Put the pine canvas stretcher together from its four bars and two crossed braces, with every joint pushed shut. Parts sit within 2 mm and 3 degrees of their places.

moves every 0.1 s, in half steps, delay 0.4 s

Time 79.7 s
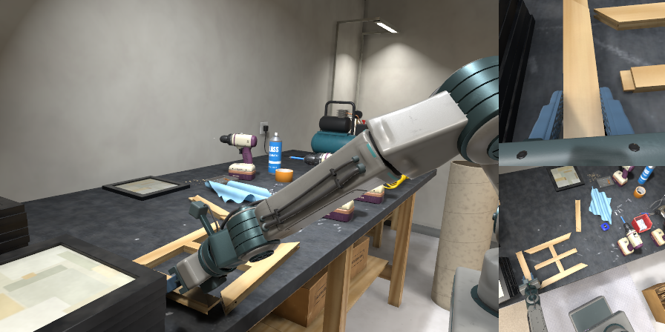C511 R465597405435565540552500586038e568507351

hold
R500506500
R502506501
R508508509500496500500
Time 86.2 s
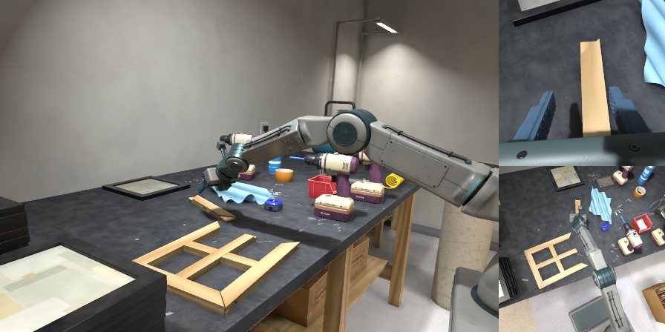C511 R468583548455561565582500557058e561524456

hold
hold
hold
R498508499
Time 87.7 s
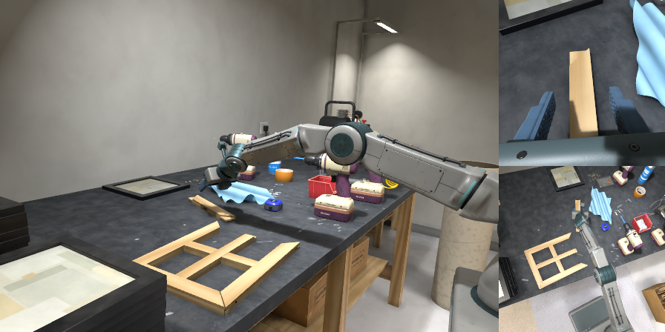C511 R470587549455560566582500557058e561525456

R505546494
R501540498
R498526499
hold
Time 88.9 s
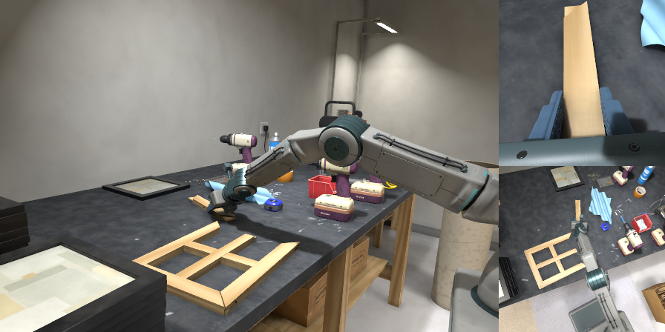C511 R474601543455560566583500556038e555525447

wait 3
R500484500
R504460498
R519446485500496500500
R535454467500492500500
R542472455500488500500
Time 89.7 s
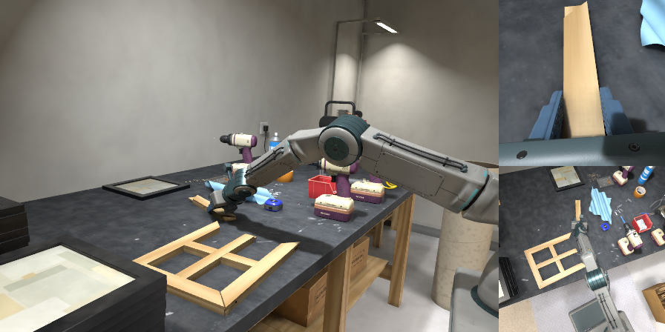C511 R474601543455560566583500556038e555524447

R542492457500490500500
R530506475500494500500
hold
R500508500
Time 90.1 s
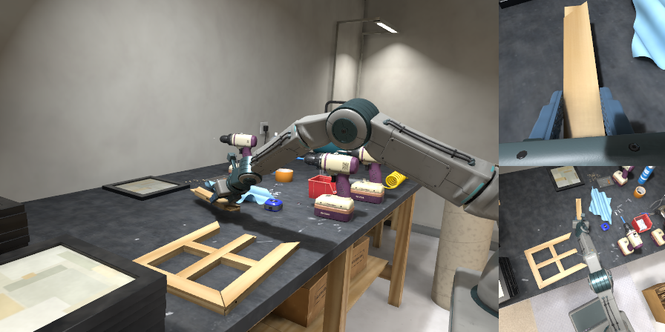C511 R479589538452560564580500559038e559510442

hold
R504506495
R525508474500494500500
R549508450500488500500
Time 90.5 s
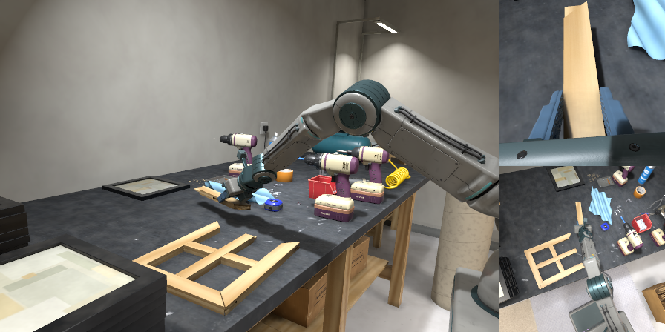C511 R484589533450560562578500563038e559506438

R564506433500484500500e509454444
R570508429500482500500
R573510428500482500500
R574510424498482499500
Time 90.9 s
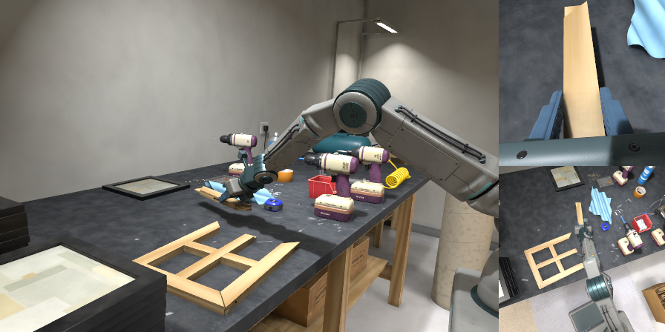C511 R487589530448560561576500565038e559503431

R574510424498482499500
R574514427500482500500
R568524432500482500500
R558536439498484499500
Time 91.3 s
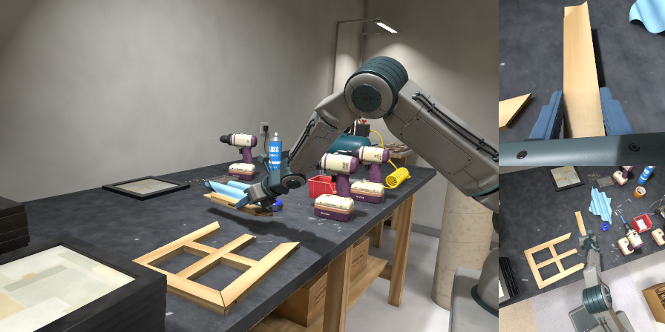C511 R502588514440560554567500574038e563493421

R537550461498490499500
R519558482500494500500
R504554493
R501544498
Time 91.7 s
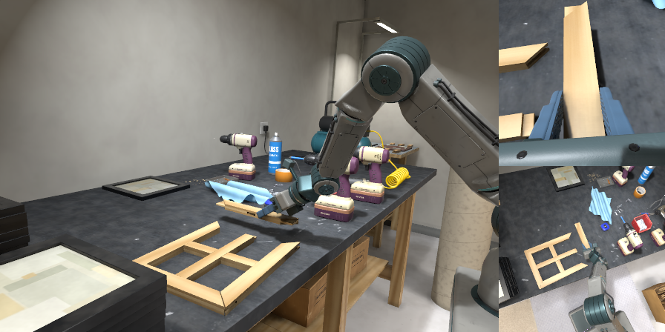C511 R517590499434560545557500582038e567488416

R500528500
hold
hold
R491512492500498500500
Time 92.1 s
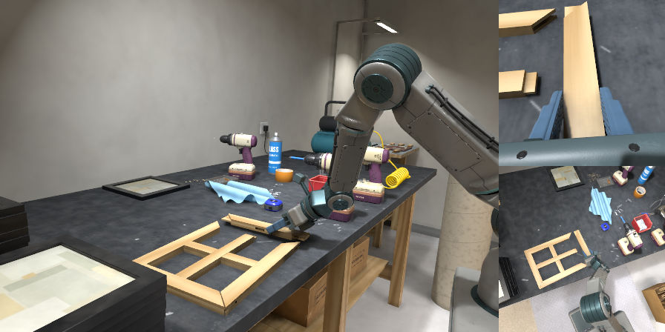C511 R521599495432560543554500584038e561494418

R485510484500496500500
R479508479500494500500
R480508477500494500500
R484508478500494500500
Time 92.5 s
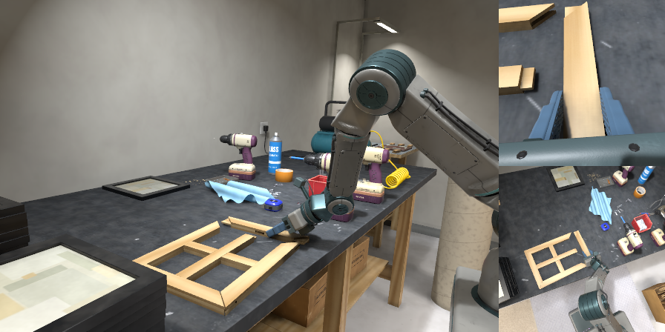C511 R521600495432559543553500585038e561494417

R487508478
R489508482500498500500
R492508488
hold
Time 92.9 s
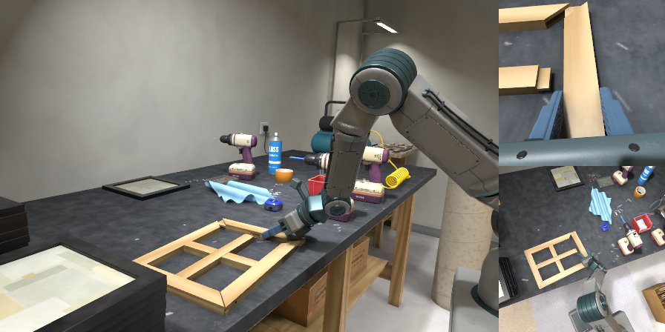C511 R517600490430559540550500587038e561494415

hold
hold
R503508500
R504508498
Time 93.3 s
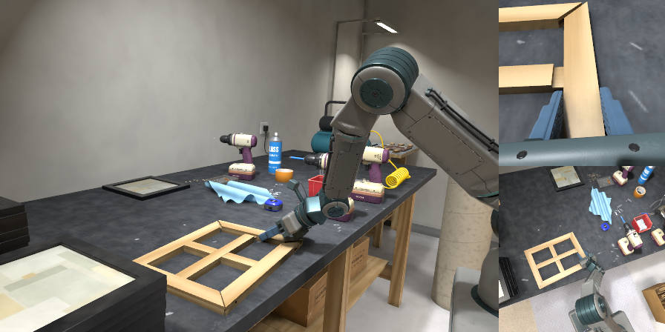C511 R515600487430559539549500587038e561494413

R507508498
hold
R504508498
R500508497
R497508495500502500500
R494508492500504500500
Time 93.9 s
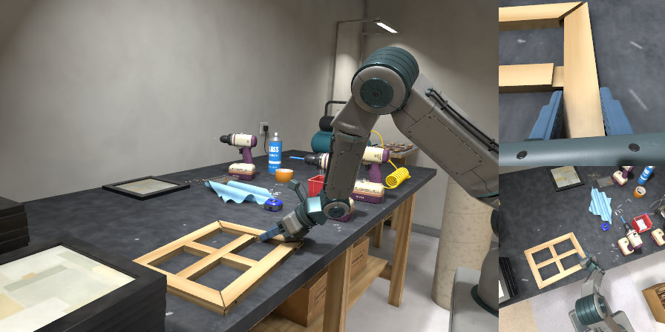C511 R516600487430559539549500587038e561494413

R492508491500506500500
R491506489500508500500
R491506489500506500500
R492508491500504500500
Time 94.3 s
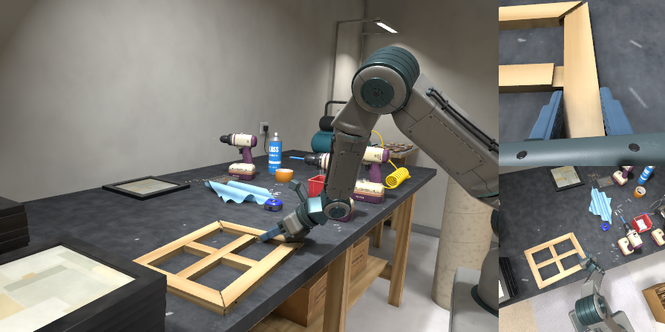C511 R516600486430559540550500587038e561494412

R494508492
hold
hold
hold
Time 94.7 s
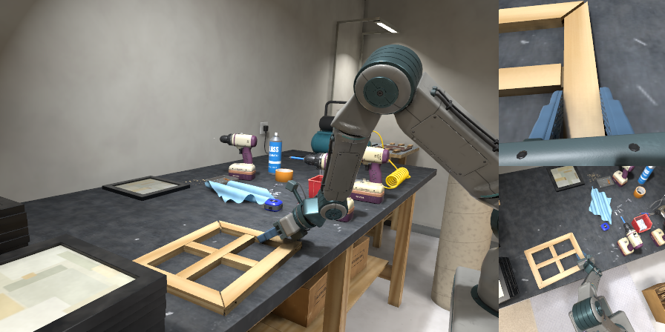C511 R514600484432560543554500584038e560494408

R500508500500500500515
hold
R500508500
hold
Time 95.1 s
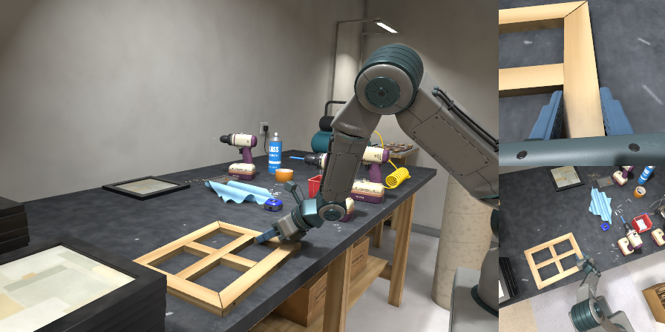C511 R513600483432560543554500584038e560494407

R498490499
R498462496498496499500
R498454487498488493500
R494472479498476485500
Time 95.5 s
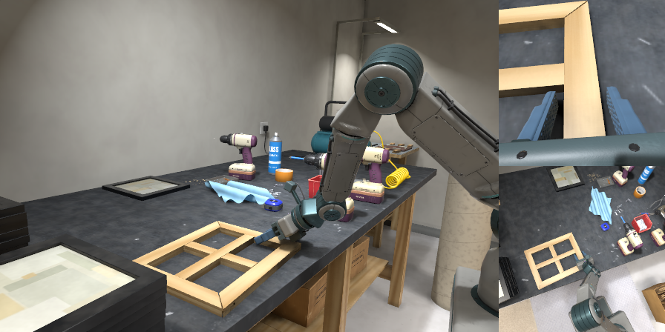C511 R513600483432560543554500584053e560494407

R488494474497468482460
R488504474496468480460
R491508471499466480460
R492508469500466482487
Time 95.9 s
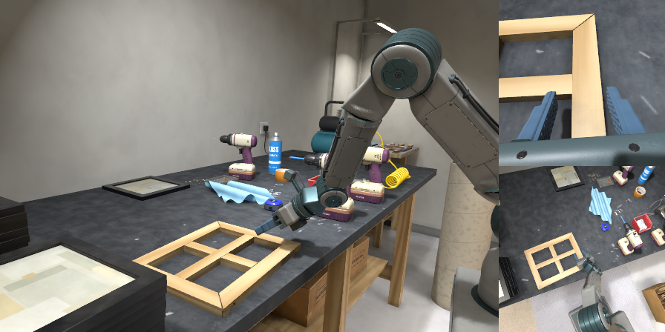C511 R512592480432564536546498589053e569484408

R492508467500464484500
R495508464501464487500
R497508460502464489500
R499508459504462490500
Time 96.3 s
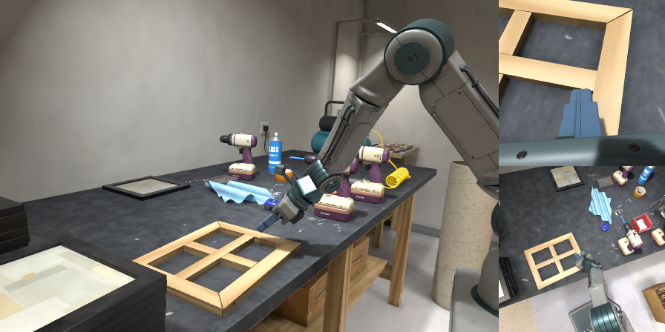C511 R510591474435573519522495597000e575480414

R500508460505462491500
R501508459504462493500
R505508454504462495500
R507506453504462501500
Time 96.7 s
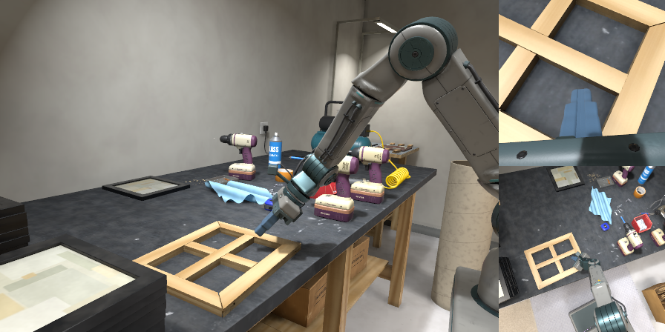C511 R509591466438579503494492600000e577479415

R510506453503460503500
R512506452502462504500
R512506452500462506500
R515506449499462507500
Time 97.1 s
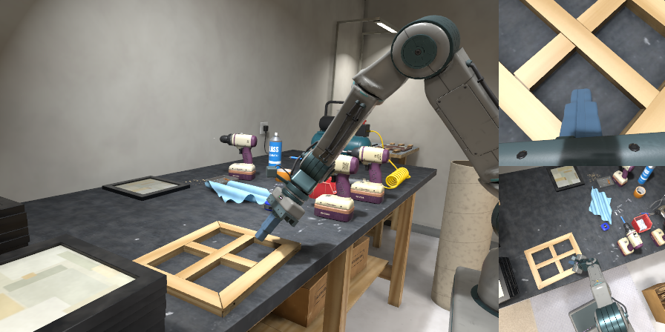C511 R510591456442580489467489594000e578478415

R518506449496462510500
R522504450495464512500
R524504452494464513500
R525506450491464513500
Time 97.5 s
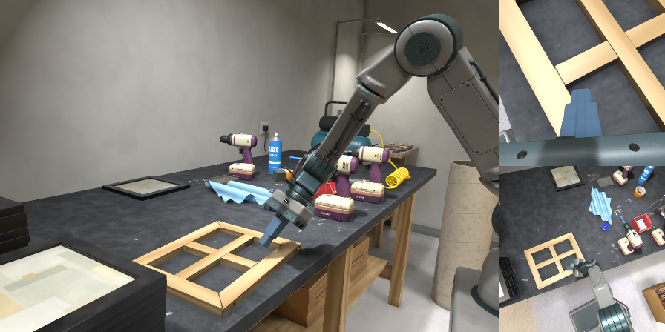C511 R513590446444578473442486580000e580477416

R523522456492468512500
R519544466495474509500
R511558478496482505500
R504558490
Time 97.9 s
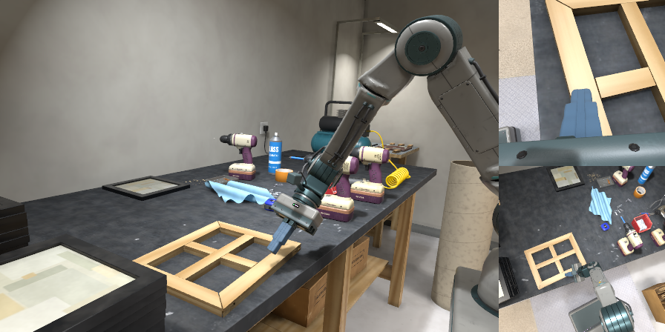C511 R518589435446571455425483563000e580478419

R500542500
R502522501
hold
R500508500
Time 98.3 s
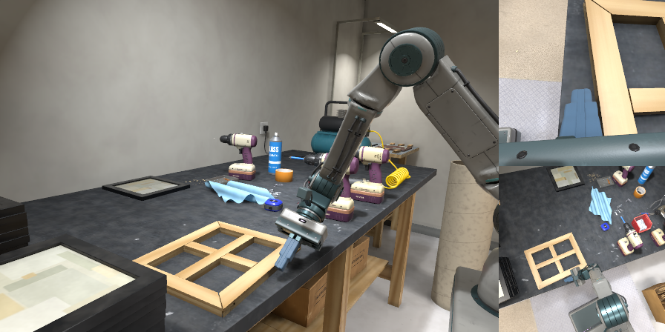C511 R520598430450567445417481553000e574484423

hold
R495508503
R486508507500498500500
R481508507500496500500
R483508507
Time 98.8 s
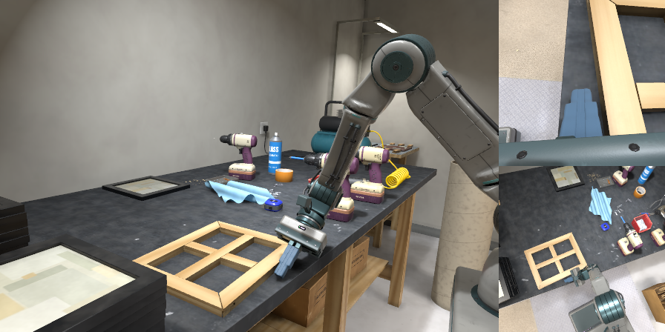C511 R520600430450567445418481553000e573485424

R488506508
R491506508
R491508508
hold
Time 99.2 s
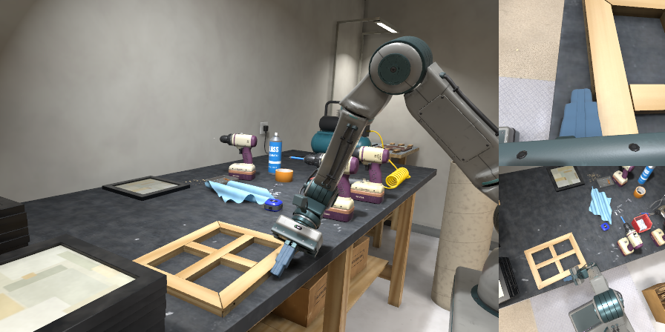C511 R517600431451567445417481552000e571486425

R500508500
R507508495
R510508495
hold
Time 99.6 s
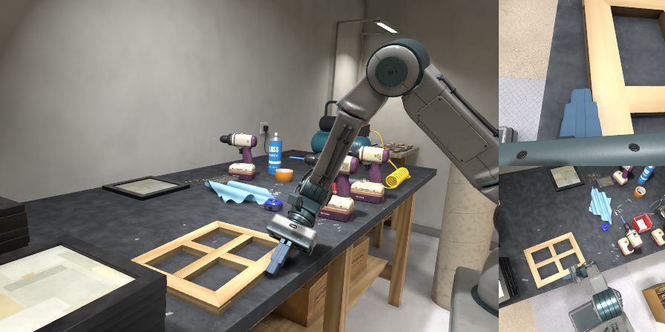C511 R515600433451567444416481552000e570487425

hold
hold
R500478503500502500500
R499452510499508502500
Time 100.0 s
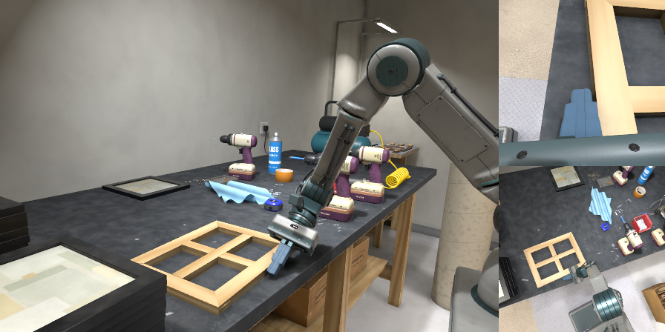C511 R517600432451567445417481552000e571486425

R496454526494518500500e529474488
R493478542490528499500
R489496552490534499500
R491502553490536499500
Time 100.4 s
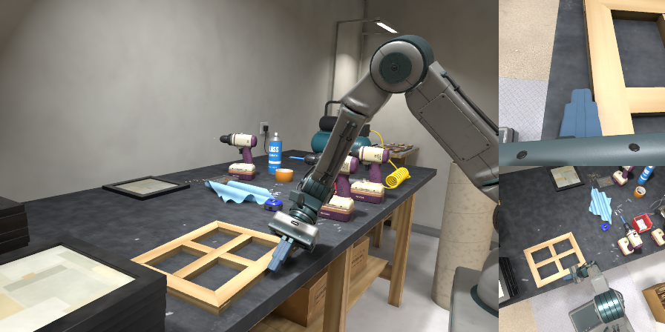C511 R516594433449567446418481554000e575483424

R492504552490538499500
R492506552490536499500
R492504552492536501500
R492504554492536501500
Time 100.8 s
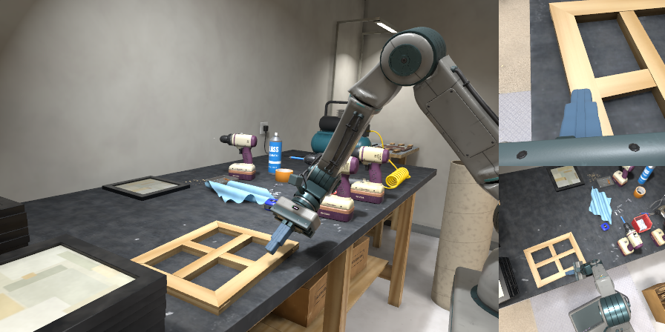C511 R515590443438564454433486573000e577482425

R492506554490536499500
R492506554490536499500
R494506553490536499500
R494504553490536499500
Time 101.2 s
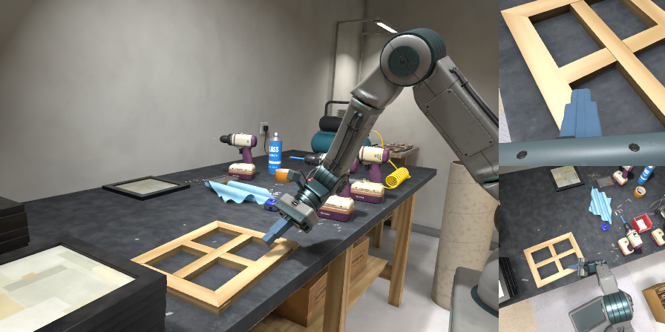C511 R513589454428561468455492589000e578482427

R494506553492536501500
R494506553492536501500
R495506554490536499500
R495506554490538499500
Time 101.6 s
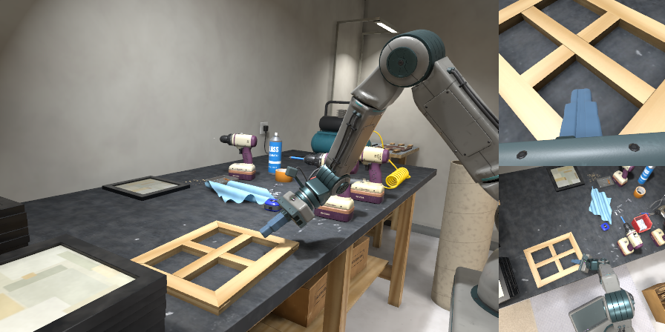C511 R511589466422560484480500598000e578482429

R495506554490538499500
R496506553490536499500
R496506553492536501500
R496508553492536501500
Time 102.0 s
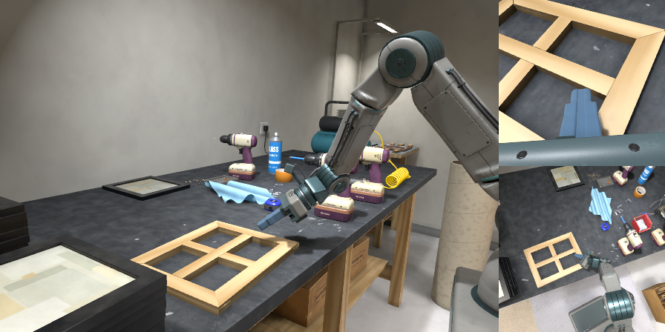C511 R510589477420560501506507600000e578482430

R496510553490536499500
R498514551490534499500
R499534541493528499500
R499554528496520499500
